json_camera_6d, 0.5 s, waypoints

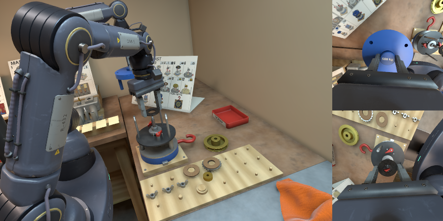R -51 -3 719, 15 88 45, -78 39 -49, 54. L -154 -193 904, 15 88 45, 28 40 -87, 43. Base. Camera 525, -16 -88 -45
{"right": {"position": [-0.051, -0.003, 0.719], "rotation": [0.610, 0.275, -0.743, -0.777, 0.391, -0.493], "gripper": 0.054}, "left": {"position": [-0.154, -0.193, 0.904], "rotation": [0.947, -0.261, 0.185, 0.280, 0.398, -0.874], "gripper": 0.043}, "base": [0.000, 0.000, 0.000]}

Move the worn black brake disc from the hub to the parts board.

{"right": {"position": [0.004, 0.022, 0.638], "rotation": [0.507, 0.320, -0.800, -0.848, 0.354, -0.395], "gripper": 0.045}, "left": {"position": [-0.154, -0.195, 0.903], "rotation": [0.947, -0.262, 0.185, 0.280, 0.398, -0.873], "gripper": 0.034}, "base": [0.000, 0.000, 0.000]}
